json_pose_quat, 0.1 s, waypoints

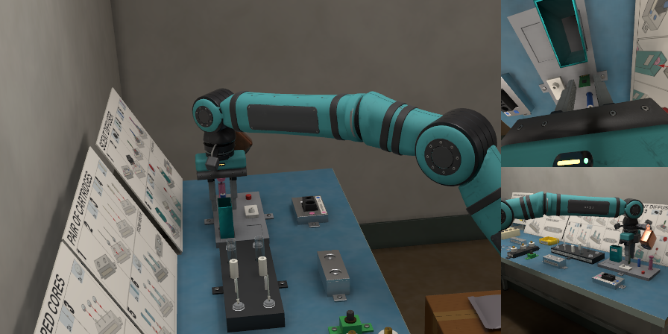R 879 -438 49, 0 0 -100, 98 21 0, 33. Camera 541 1270 818, 15 -92 -37, -99 -13 -6
{"arm": {"position": [0.879, -0.438, 0.049], "rotation": [0.001, 0.629, 0.778, -0.002], "gripper": 0.033}}

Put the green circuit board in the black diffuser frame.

{"arm": {"position": [0.880, -0.438, 0.050], "rotation": [0.006, 0.625, 0.781, -0.001], "gripper": 0.016}}
